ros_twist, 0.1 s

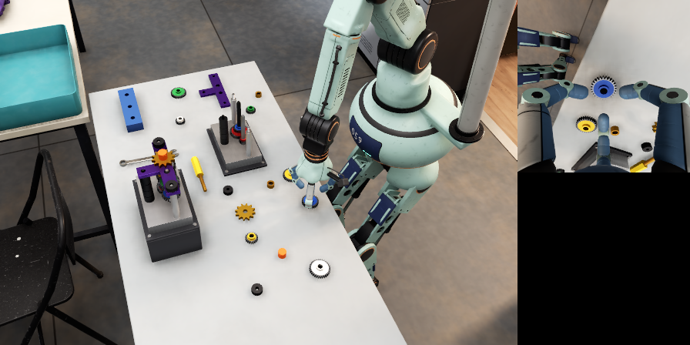R 324 116 37, 0 0 -100, 98 -19 0, 49, tips 0 -32 134, 28 16 134, -29 16 134. Base. Camera 899 843 1147, -33 -58 -75, -87 49 1

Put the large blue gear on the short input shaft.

twist: {linear: {x: 0.001, y: 0.000, z: -0.094}, angular: {x: 0.00, y: 0.00, z: 0.00}}
gripper: {position: 0.049}
thumb: {thumb_x: 0.000, thumb_y: 0.000, thumb_z: 0.000}
index: {index_x: 0.000, index_y: 0.000, index_z: 0.000}
middle: {middle_x: 0.000, middle_y: 0.000, middle_z: 0.000}
cmd_vel: {linear: {x: 0.000, y: 0.000}, angular: {z: 0.00}}
